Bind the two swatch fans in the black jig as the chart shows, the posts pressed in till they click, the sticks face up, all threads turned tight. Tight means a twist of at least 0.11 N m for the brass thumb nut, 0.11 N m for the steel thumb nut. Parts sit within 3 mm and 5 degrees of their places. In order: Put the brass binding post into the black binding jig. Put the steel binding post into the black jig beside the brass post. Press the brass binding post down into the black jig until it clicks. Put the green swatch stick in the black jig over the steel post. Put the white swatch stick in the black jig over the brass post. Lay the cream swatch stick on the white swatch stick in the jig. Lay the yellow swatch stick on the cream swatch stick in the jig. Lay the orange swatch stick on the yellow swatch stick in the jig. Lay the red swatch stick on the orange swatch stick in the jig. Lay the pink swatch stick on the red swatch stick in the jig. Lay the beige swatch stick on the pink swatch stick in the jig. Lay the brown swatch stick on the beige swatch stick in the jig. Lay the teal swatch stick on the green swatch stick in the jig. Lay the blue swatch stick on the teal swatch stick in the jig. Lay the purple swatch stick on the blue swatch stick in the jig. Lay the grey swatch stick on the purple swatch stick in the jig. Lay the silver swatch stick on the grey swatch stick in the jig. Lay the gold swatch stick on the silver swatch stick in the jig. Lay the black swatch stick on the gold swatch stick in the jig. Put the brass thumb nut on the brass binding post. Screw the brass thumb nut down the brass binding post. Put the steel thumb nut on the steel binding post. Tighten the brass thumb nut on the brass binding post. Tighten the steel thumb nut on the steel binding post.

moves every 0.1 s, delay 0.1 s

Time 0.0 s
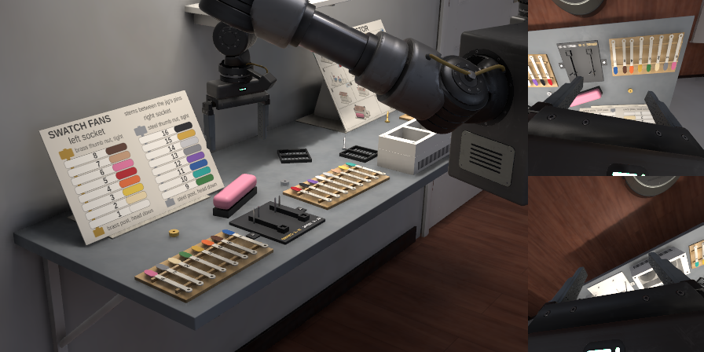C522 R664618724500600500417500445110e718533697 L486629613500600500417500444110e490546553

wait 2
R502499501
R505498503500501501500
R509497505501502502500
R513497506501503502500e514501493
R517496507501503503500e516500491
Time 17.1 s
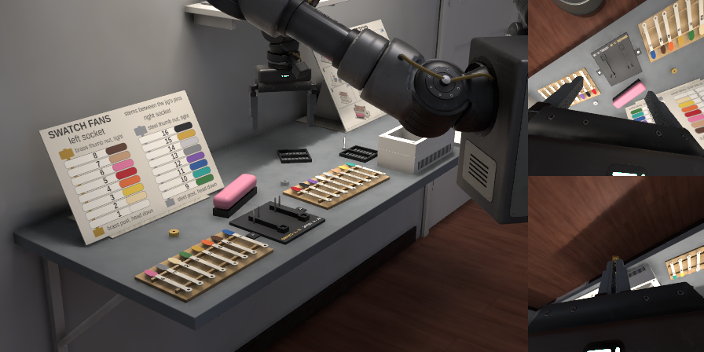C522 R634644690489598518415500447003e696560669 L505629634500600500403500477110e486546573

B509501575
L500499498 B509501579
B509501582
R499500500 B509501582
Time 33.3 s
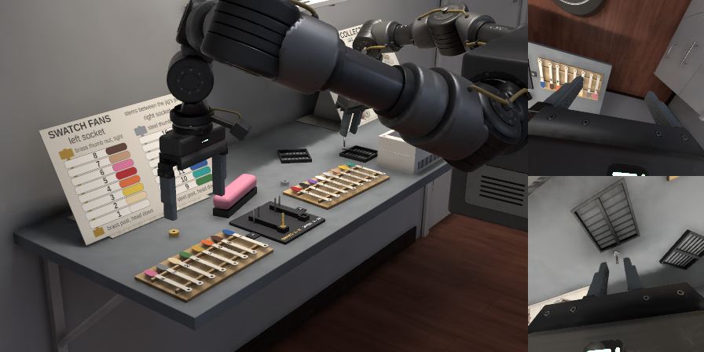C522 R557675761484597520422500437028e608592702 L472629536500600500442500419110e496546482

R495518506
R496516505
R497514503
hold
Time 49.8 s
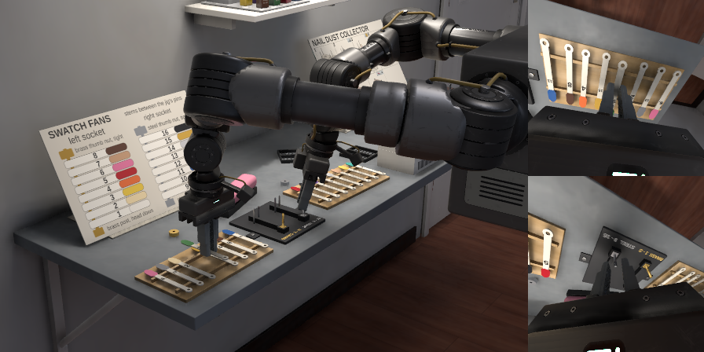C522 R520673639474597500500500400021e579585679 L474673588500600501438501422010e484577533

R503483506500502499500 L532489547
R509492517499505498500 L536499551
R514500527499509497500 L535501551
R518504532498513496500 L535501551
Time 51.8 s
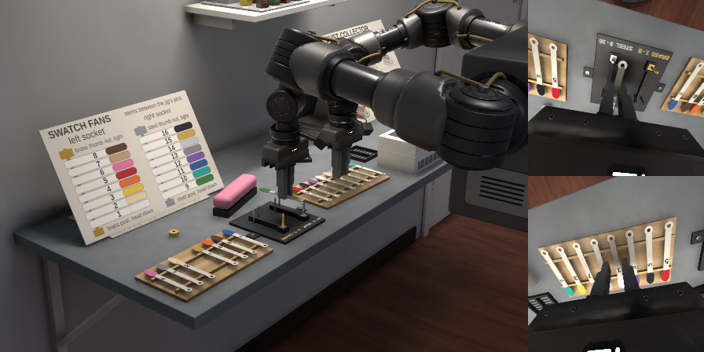C522 R546676686500600500434500425021e601583698 L511671643500600501437500422010e515580585

hold
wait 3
R500501500 L504501505
R500502500 L507501510
R500504500 L507503510
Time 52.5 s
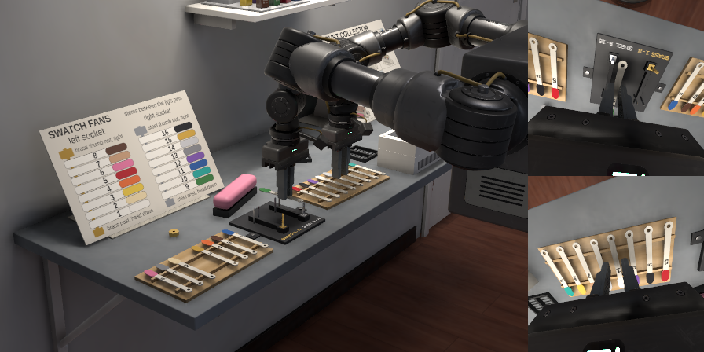C522 R546677686500600500434500425021e601584698 L512672644500600501437501422010e517581587

R500505501500501500500 L504504506
R500507500 L502506502
R499507500500501500500 L500507500
R500507500 L499512500
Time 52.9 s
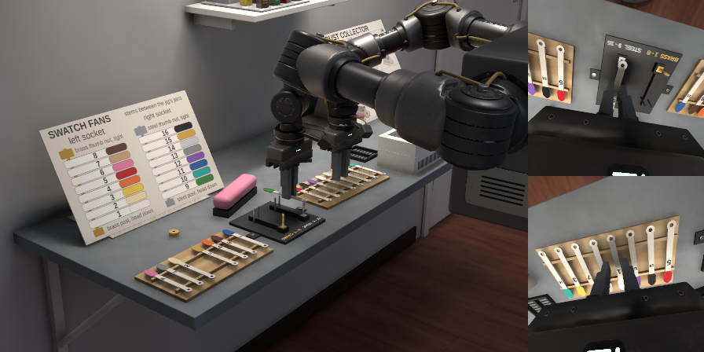C522 R546678687500600500433500426021e600585698 L513673647500600500437500422010e519582588

R500506500 L500515500
R500506500 L500516500
R500505500 L500513500
R500504500 L500509500500500500500
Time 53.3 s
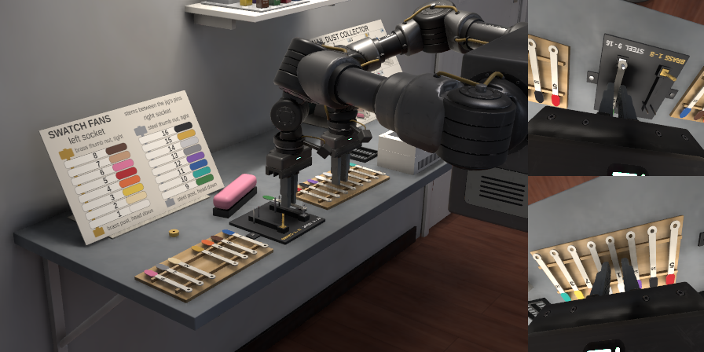C522 R546681687500600500433500426021e600587698 L513678646500600500437500422010e520586589

L501505500
R500501500 L501502500
hold
hold
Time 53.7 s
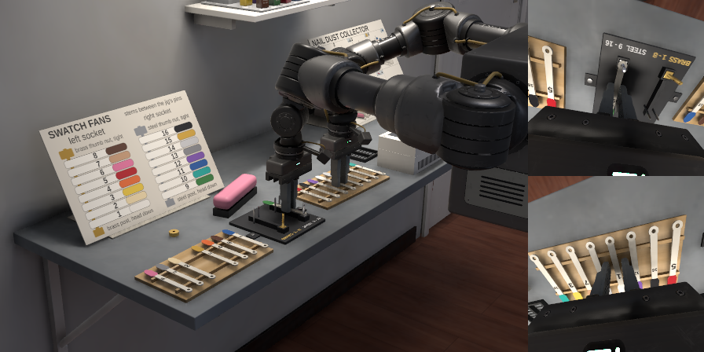C522 R546682687500600500433500426021e600587698 L513681647500600500437500422010e520588589

R500500500500500500479 L500500500500500500512
hold
hold
hold
R500499499 L500499499
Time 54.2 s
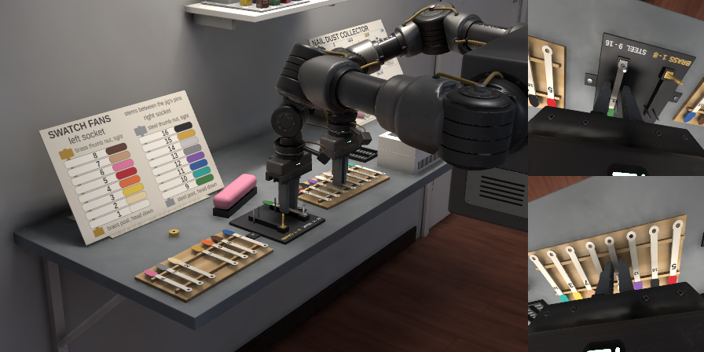C522 R546682687500600500433500426009e600588698 L513681647500600500437500422022e520588589

R500492499 L500491499
R499483498 L499482498
R492473490 L493473489
R484468480 L484471476
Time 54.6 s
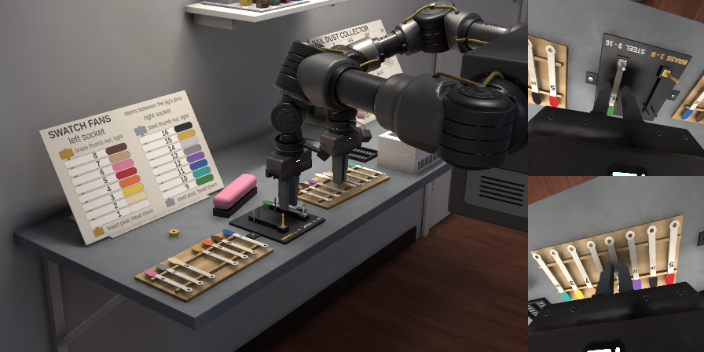C522 R546680687500600500433500426009e600586698 L513678646500600500437500422022e519586589

R473476467500499499500 L474480462
R466489458500498499500e464493472 L467493453
R462499454e460500467 L464501448
R462500455500498500500e462501465 L464501449
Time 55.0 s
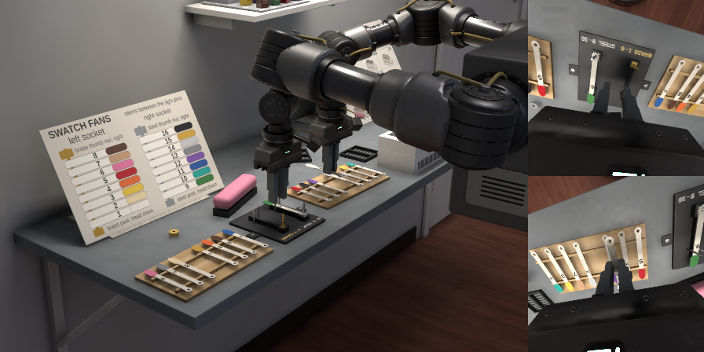C522 R535671673501600500434500425009e587581687 L503670631499600501437500422022e502579571

R463500455500498501500e463502461 L465500449
R464500455500497501500 L466500449499499500500
R463500454 L465500448
R462500454500498500500 L464501448
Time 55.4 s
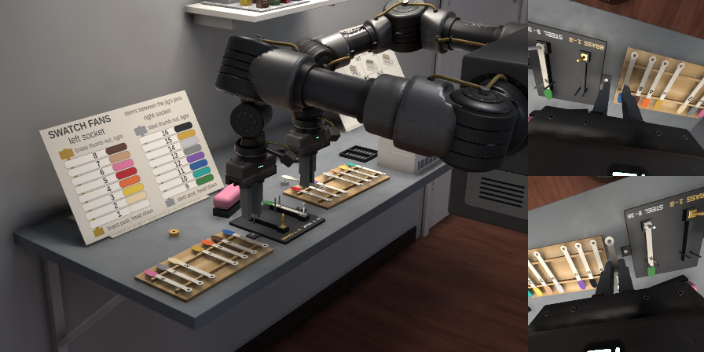C522 R521671656500600500436500423009e573582671 L490671611499600500438500422022e490578552

R463501455 L464502448
R466501458 L465503449e484497453
R474501467 L466507450e487499455
R482501478 L469512453500499500500e490503460
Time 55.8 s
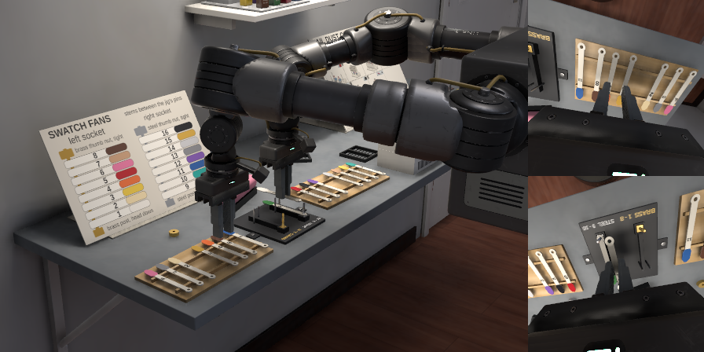C522 R508671640501600500437500422009e564584655 L477671593500600500438500422022e485577538

R491502490 L476514463
L483511477
L492506489
R501499501 L497502496
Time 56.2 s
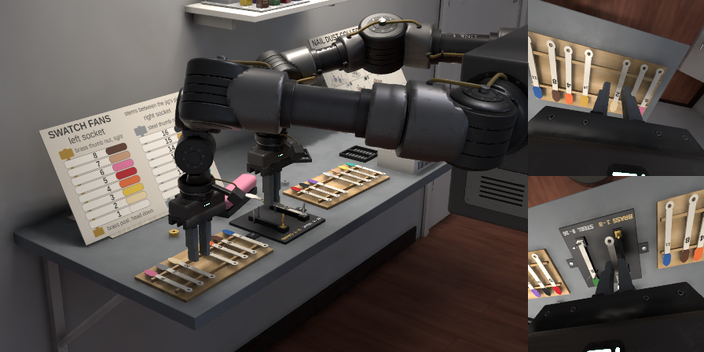C522 R504672634501600500437500422009e561585645 L468676578500600500439500421022e482579526

hold
hold
hold
hold
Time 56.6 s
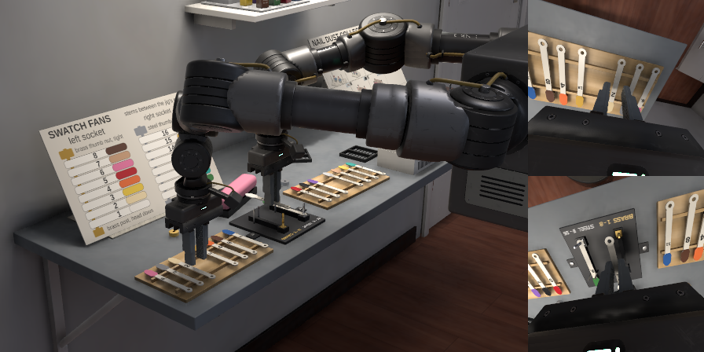C522 R504671634500600500437500422009e561585646 L467676577500600500439500421022e482580525

hold
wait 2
R496501495 L500501500
R493502491 L500502500
R493503490 L500504500500501500500
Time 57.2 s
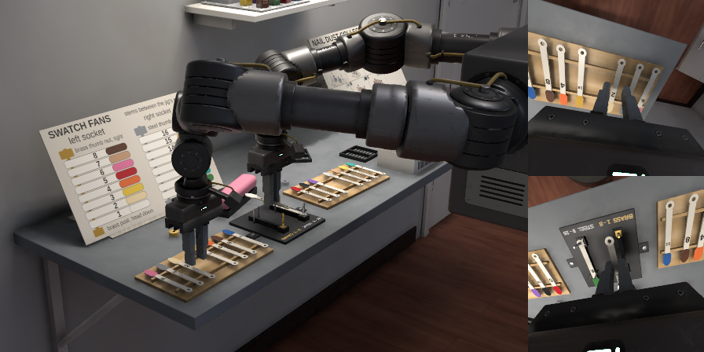C522 R503672634500600500437500422009e561585645 L467677577500600500439500421022e482580525

R496504495 L500505500
R499506499500500501500 L500506501
R500508500 L500507501500501500500
R500511500 L500507501
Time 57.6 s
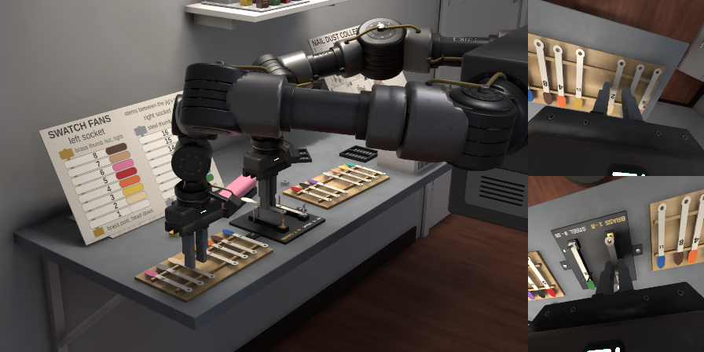C522 R501673631500600500437500422009e560587640 L467678577500600500438500422022e482581525

R500515500 L499506500
R500516500 L499505500
R500513500 L500505500
R500509500 L501504500
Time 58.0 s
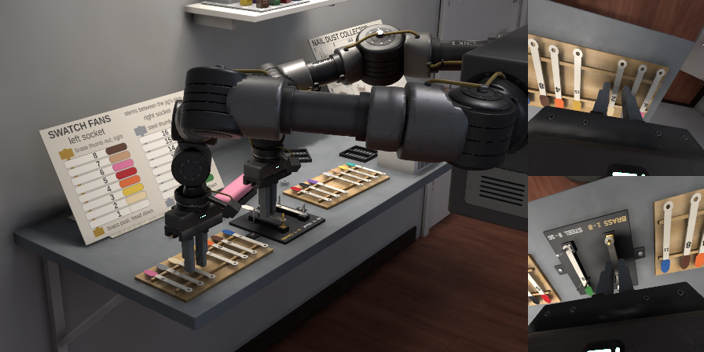C522 R501679631500600500437500422009e560592640 L466681578500600500437500422022e482583526

R500505500 L501503500
hold
hold
hold
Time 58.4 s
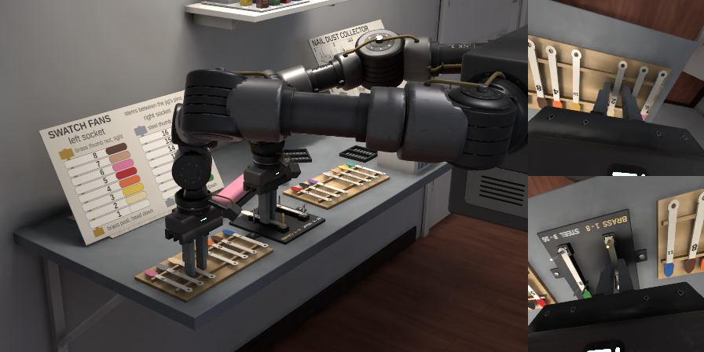C522 R501681631500600500437500422009e559593639 L467682578500600500437500422022e482584526

R500500501500500500512 L500499500500500500479
hold
hold
L500500500
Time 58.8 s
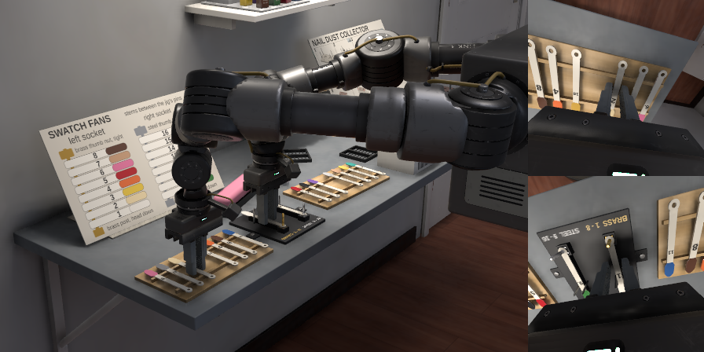C522 R501681631500600500437500422021e559593639 L466682578500600500437500422010e482583526

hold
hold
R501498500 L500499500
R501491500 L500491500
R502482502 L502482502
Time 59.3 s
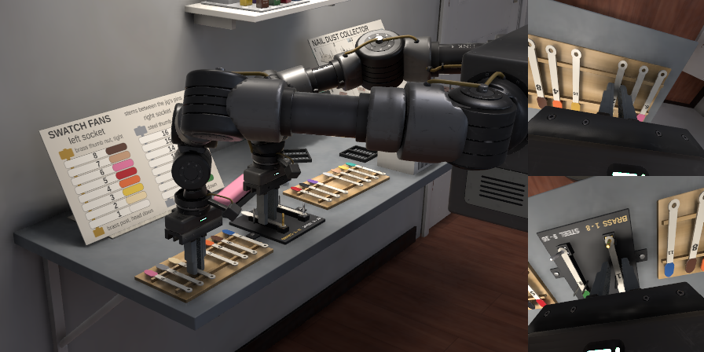C522 R501681631500600500437500422021e560593639 L466682578500600500437500422010e482583526

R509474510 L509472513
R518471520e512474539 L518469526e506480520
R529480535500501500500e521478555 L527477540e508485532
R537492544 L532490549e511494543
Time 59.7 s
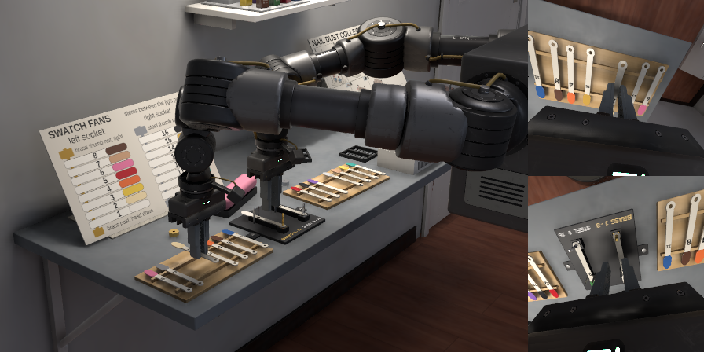C522 R505671636500600500437500422021e564583653 L470672584500600500437500422010e484576532

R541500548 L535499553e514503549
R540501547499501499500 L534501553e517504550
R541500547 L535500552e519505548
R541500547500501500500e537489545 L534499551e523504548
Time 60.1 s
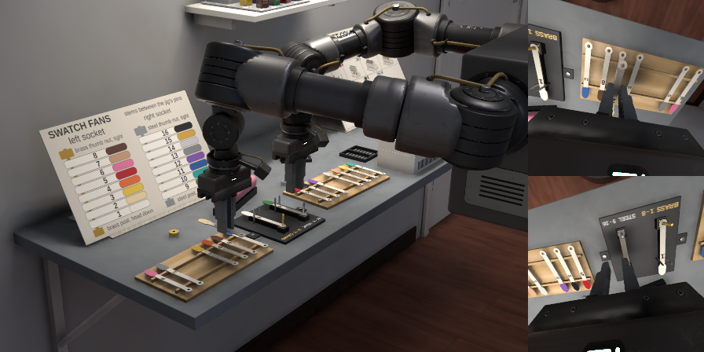C522 R521671655500600500436500423021e577582676 L483671604500600500437500422010e490577551

R541500548500501500500e539488541 L534500551e525505547
R541501547e539491537 L533502548e528506545
R540501547500501499500e541496534 L526502538e523505536
R541501547500501499500e542497532 L517502526
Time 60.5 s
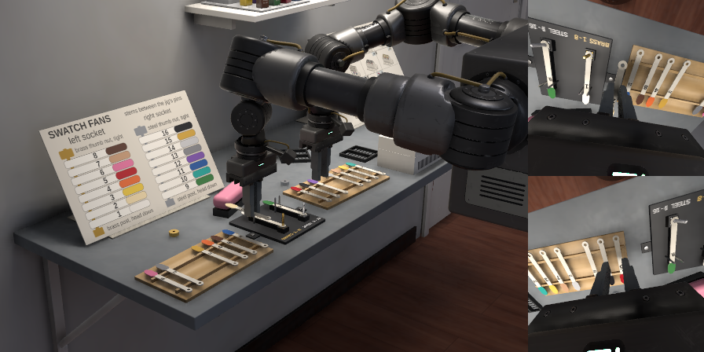C522 R536671673500600500435500424021e592578691 L496671623500600500437500422010e500580568

R540500547e544498530 L508500513
R540502546500501500500e543498526
R539507546
R536512542500501500500
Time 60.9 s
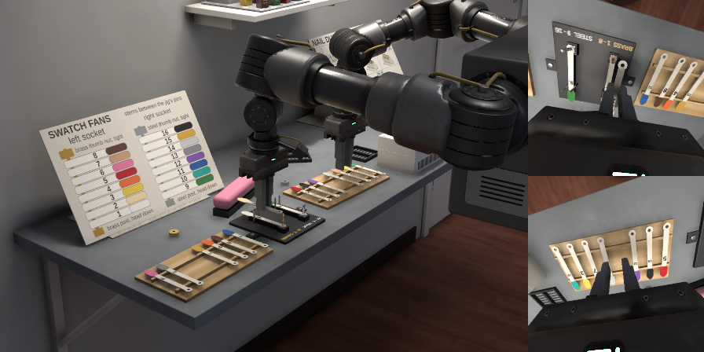C522 R552671692500600500434500425021e609578702 L499671628500600500437500422010e502580571

R528514533
R518511522
R509506510
R504503503
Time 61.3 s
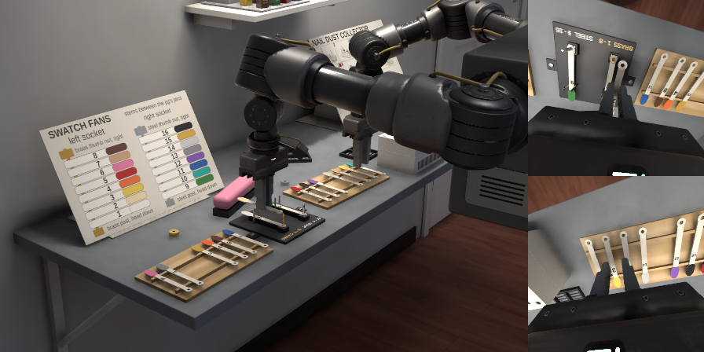C522 R561676703500600500434499425021e616580706 L499671629500600500437500422010e502580571

R501500500
L500500500
hold
hold
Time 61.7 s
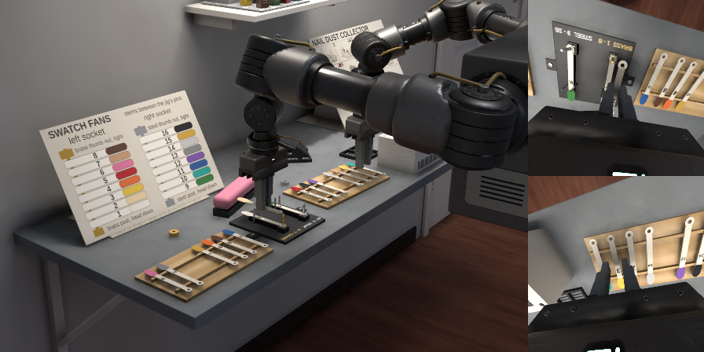C522 R562677704500600500434500425021e617581706 L499671628500600500437500422010e502580571

hold
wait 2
R500501500 L504501505
R500502500 L507502509
R500504500500501500500 L507503509
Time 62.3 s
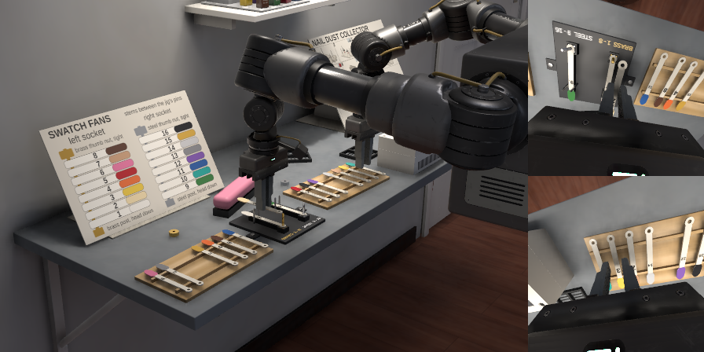C522 R562677704500600500434500425021e617581706 L499672629500600500437500422010e502580572

R500505501 L504504505
R499506500500501500500 L502505502
R499507500500501500500 L500507500
R499507500 L500511500
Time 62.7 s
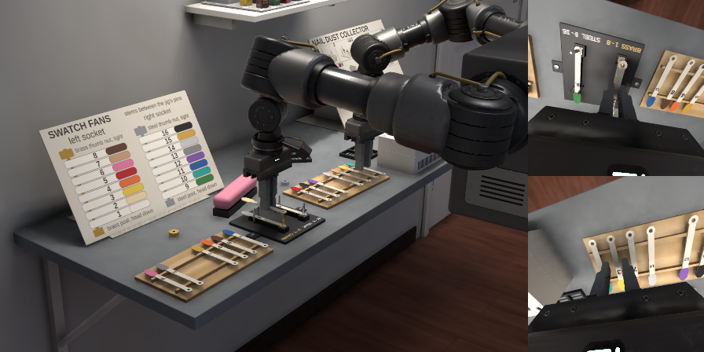C522 R562679704500600500433500426021e617583706 L502673632500600500437500422010e504582575

R500507500 L500514500
R500506500 L500514500
R500505500 L500512500
R500503500 L500508500
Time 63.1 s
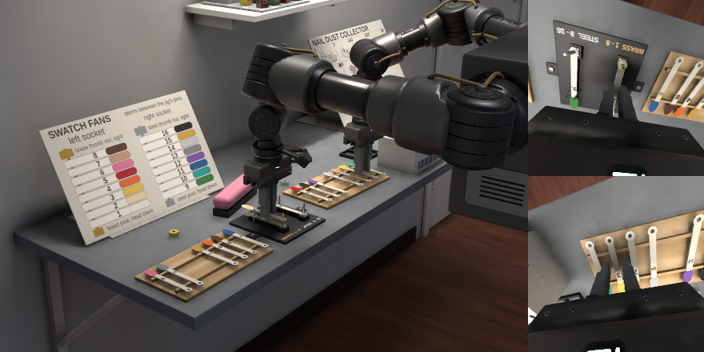C522 R562682705500600500433500426021e616584706 L501679632500600500437500422010e505586575

R500502500 L500504500
L500502500
hold
hold
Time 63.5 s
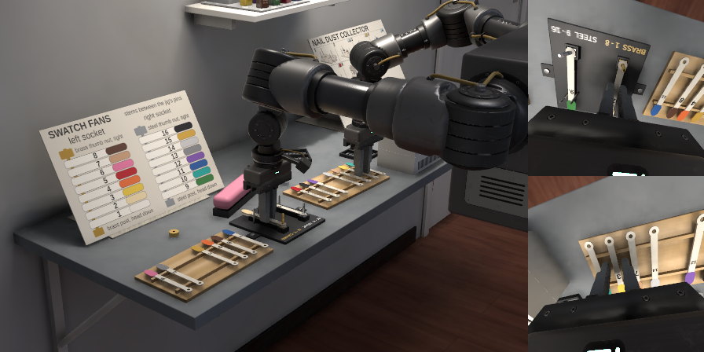C522 R562682705500600500433500426021e616585706 L501680632500600500437500422010e505587575

R500500500500500500479 L501500499500500499510
L501500499500500499507
L500500500
hold
L500500500
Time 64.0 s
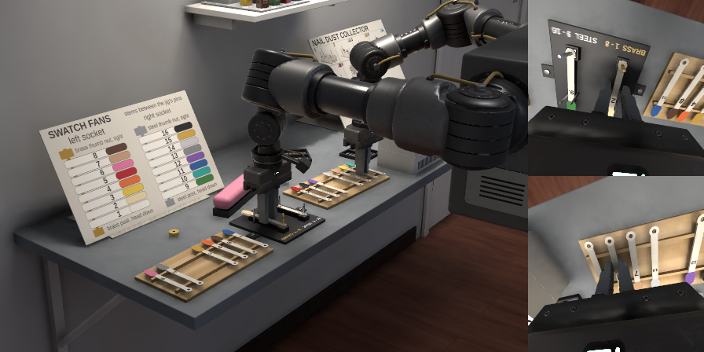C522 R562682705500600500433500426009e616585706 L501680632501600500437500422017e505587575

hold
R500498499 L500499500
R500492499 L500493500
R499483498 L499485498
R492473490 L495476491
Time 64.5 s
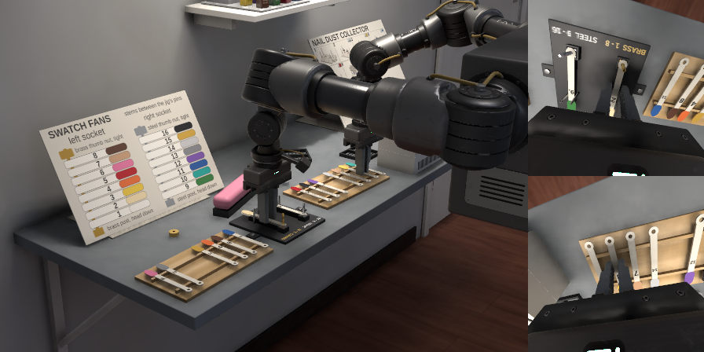C522 R562681705500600500433500426009e617583706 L501679632501600500437500422017e504585575

R482468479 L489472482e486475481
R472476467500499499500 L481480468e477480468
R465489458500498499500 L475493457e474489462
R461499454 L472502451
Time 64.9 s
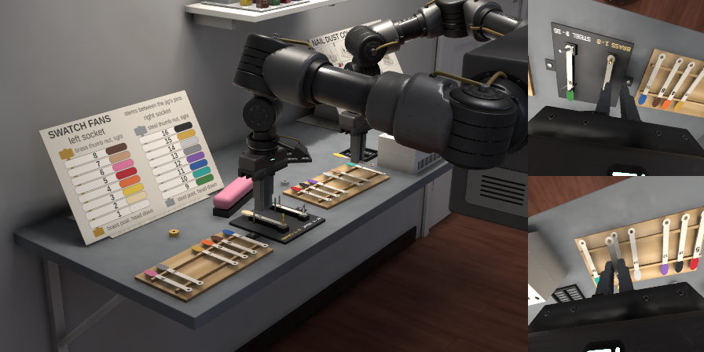C522 R554671696500600500433500426009e608579702 L497670623500600500437500422017e497579564

R461500454500499500500 L471505452500499500500
R462501455500499500500 L474509454
R463500455 L477513458
R462500455500498501500e460501467 L482513468
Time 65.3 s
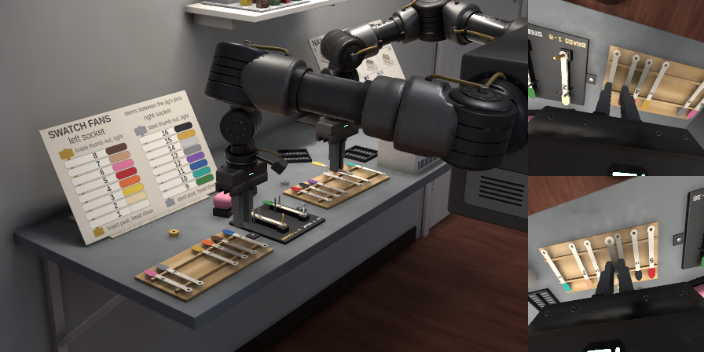C522 R541671680501600500434500425009e596580694 L487672607500600501438501422017e489579551

R462500456 L488510479
R462500456500498500500 L494505490
R462500455
R462500455500499500500
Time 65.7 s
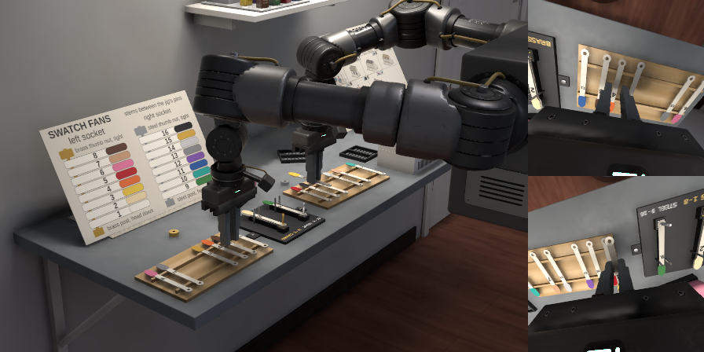C522 R525671660501600500436500423009e577581676 L482676597500600501438501422017e486581542

R462500454500499501500
R462500455e469502447
R465501458500499501500
R472501468 L501500500
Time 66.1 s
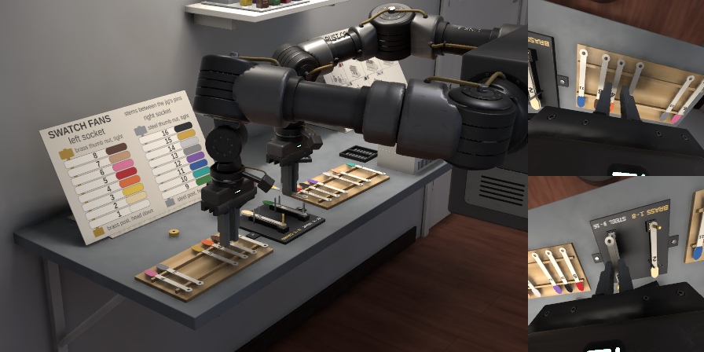C522 R510671642501600500437500422009e565583655 L482676597500600500438500421017e486581542

R482502478
R491501490
R497500497
hold
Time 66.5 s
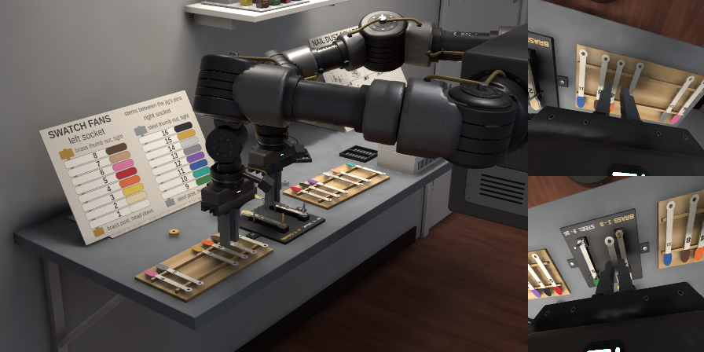C522 R504672634500600500437500422009e561584646 L482677597500600500438500421017e486581542

hold
L500500500
hold
R500500500
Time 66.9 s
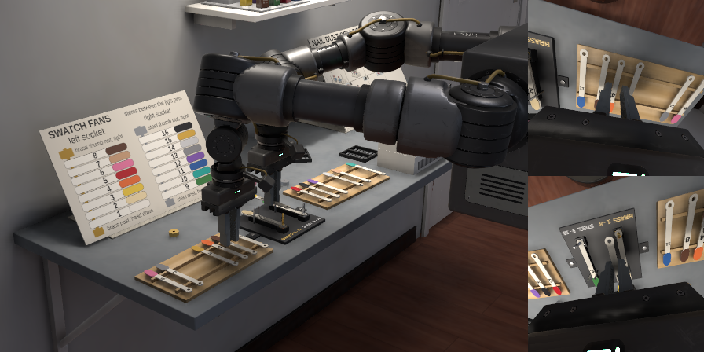C522 R504672634500600500437500422009e561584646 L482676597500600500438500421017e486581542

hold
hold
R497501495 L500501500
R493502491501500500500
R493503491 L499503500
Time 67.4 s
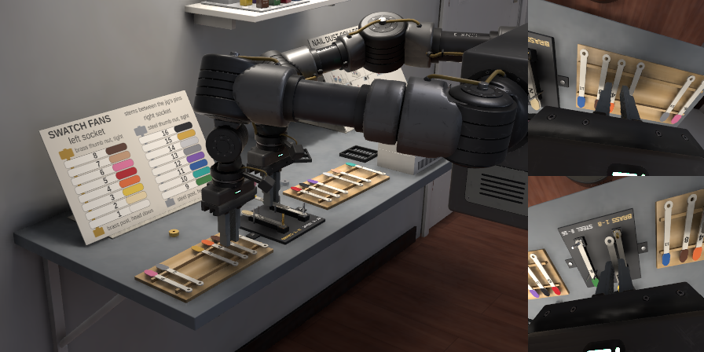C522 R503672633500600499437500422009e561585645 L482677597500600500438500421017e486581542

R496503494 L499505500
R499505498 L500507501500501500500
R500507500 L500507502
R500511501 L499507501
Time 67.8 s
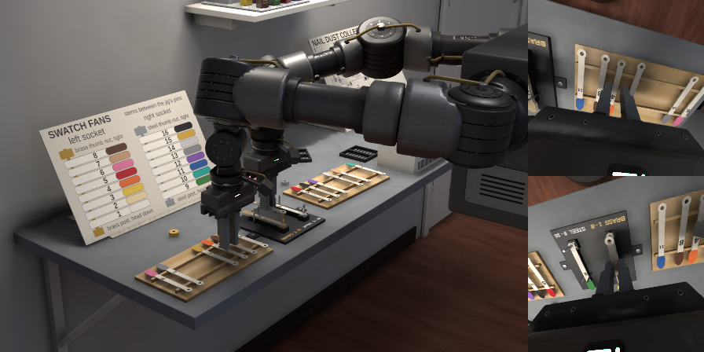C522 R501674631500600500437500422009e560587640 L482679597500600500437500422017e486583543

R500513500 L499506500
R500513499 L500506500
R500510500 L500505500
R500508500 L500504500
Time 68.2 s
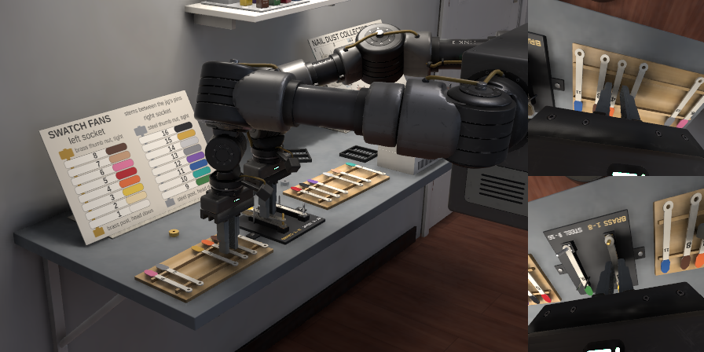C522 R501679631500600500437500422009e559590639 L482682597500600500437500422017e486585543

L500502500
R500502500
hold
R500500500500500500512 L500500500500500500484
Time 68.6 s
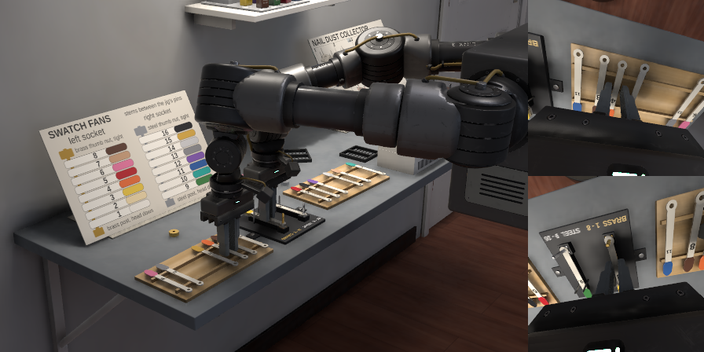C522 R501680631500600500437500422009e559591638 L481682597500600500437500422017e486585543

hold
hold
hold
hold
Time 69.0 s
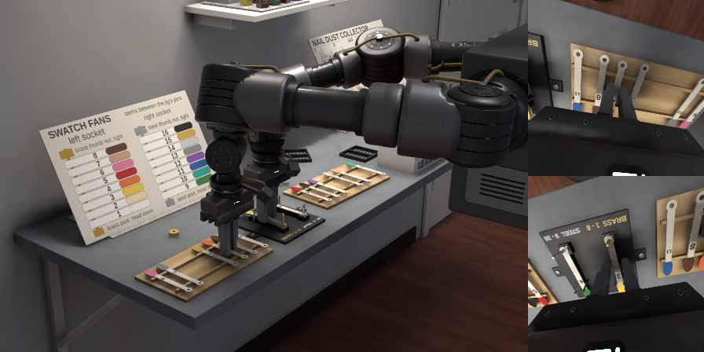C522 R501680631500600500437500422021e559591638 L481682597500600500437500422010e486585543

hold
R501495500 L501495500
R501487500 L501487500
R505479507 L504477507e503482505
R514475518 L511469519
